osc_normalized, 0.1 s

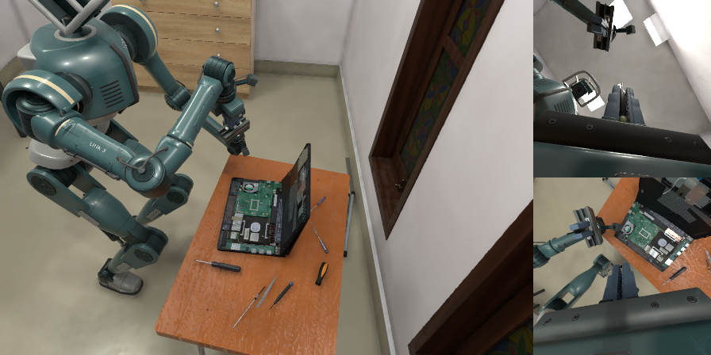R 437 7 417, 1 33 -95, 80 -57 -19, 4. L 405 146 346, 2 -31 95, 58 78 24, 9. Base. Camera 685 -828 1069, -11 70 -71, 98 20 5

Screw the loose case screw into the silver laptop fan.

[0.000, 0.017, -0.023, 0.001, -0.001, 0.010, 0.90, 0.062, -0.142, -0.018, 0.011, -0.008, 0.000, 0.99, 0.000, 0.000, 0.000]
